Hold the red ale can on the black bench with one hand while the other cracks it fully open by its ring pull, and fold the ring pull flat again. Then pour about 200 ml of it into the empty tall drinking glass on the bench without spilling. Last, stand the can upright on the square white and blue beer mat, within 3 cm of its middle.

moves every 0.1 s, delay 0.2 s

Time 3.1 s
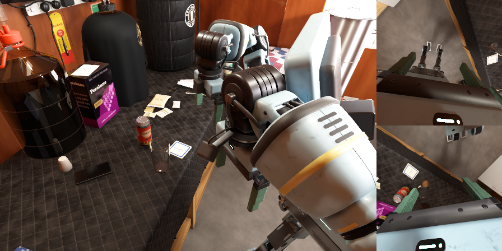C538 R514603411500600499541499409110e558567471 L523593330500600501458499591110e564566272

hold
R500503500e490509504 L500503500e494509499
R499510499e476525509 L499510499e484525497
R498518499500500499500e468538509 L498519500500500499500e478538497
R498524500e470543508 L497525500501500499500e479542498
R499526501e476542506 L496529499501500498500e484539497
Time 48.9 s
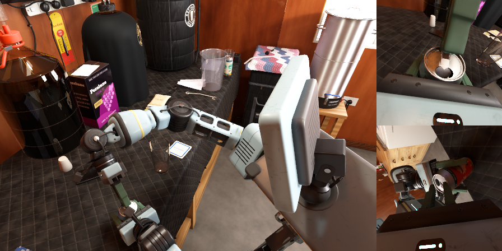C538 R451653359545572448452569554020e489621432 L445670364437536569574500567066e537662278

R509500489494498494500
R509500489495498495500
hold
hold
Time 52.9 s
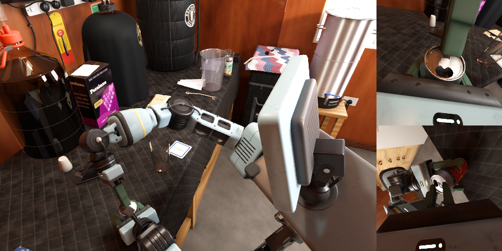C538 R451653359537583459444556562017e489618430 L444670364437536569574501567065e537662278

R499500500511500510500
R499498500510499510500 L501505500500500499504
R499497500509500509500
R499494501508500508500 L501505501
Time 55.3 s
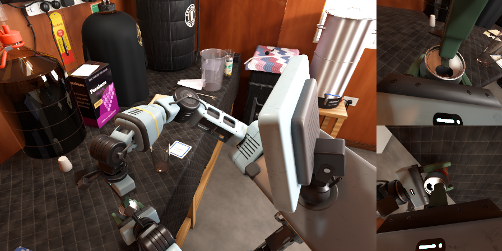C538 R450654360505600494433508574000e494605425 L445670364437536569574501567064e537662278

R500499499 L500504500500500499540
R501494500 L500502500500500499540
R502487503 L500497500500500500531
R504482507
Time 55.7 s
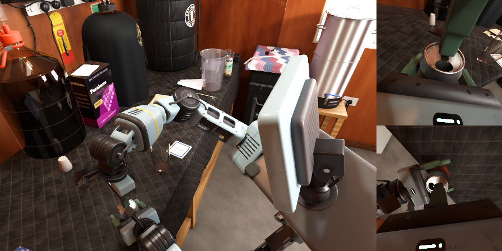C538 R450654360505600494433508574000e494605425 L445671364438537569574500567086e537662278

R504484508
R502489506 L500500500
R501495503
hold
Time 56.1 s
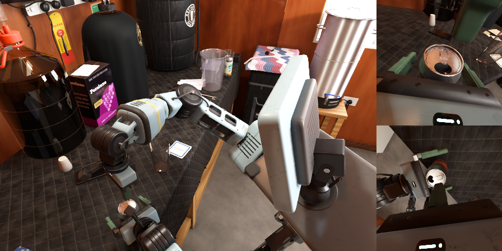C538 R451648363505600493433509574000e496603426 L445670364438537569574500567109e537662278

hold
hold
R500500500500500500540 L505499494
R500501500500500500540 L512498486e505499478
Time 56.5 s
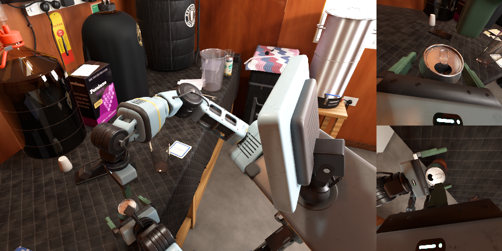C538 R452647363506600493433509574000e496602427 L445670364438537569574500567109e537662278

R501501502496498502540 L521497476
R503503505492496505540 L528496469
R504504508489495508540 L533493466
R505506509486494510540 L536489467
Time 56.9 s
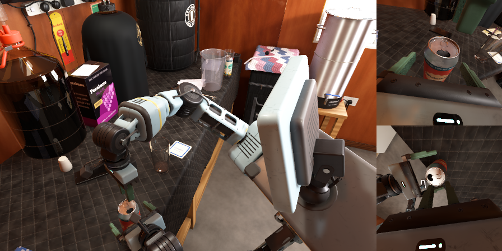C538 R452647364504599490431510572036e496602429 L451669357438537569574500567109e539662269

R505506508485493511540e510520544 L537486467
R504506507485493512500 L537484468
R502507505485493512500 L536484470e524492464
R502507504486493512500 L534485473
